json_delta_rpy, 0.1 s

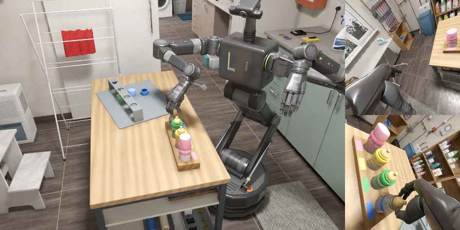R 489 -118 139, 1 -26 -97, 100 4 0, 32, tips 14 22 124, 24 69 126, 6 68 125, -10 43 56, -22 42 51. L 350 396 317, 0 0 -100, -97 -25 0, 96, tips 15 12 123, 21 -106 124, 4 -106 125, -13 -107 122, -28 -104 102. Base. Camera 1399 759 950, -60 -58 -55, -69 72 -2

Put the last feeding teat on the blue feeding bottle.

{"right": {"position": {"x": -7.3, "y": -19.1, "z": -1.0}, "rotation": {"roll": 0.7, "pitch": -0.4, "yaw": -6.0}, "grip": 0.46, "thumb": {"thumb_x": -0.1, "thumb_y": -6.4, "thumb_z": 0.0}, "index": {"index_x": -0.1, "index_y": 8.7, "index_z": -0.1}, "middle": {"middle_x": 0.0, "middle_y": 8.7, "middle_z": -0.1}, "ring": {"ring_x": 0.4, "ring_y": 0.5, "ring_z": 3.2}, "little": {"little_x": -0.4, "little_y": -1.0, "little_z": 3.1}}}
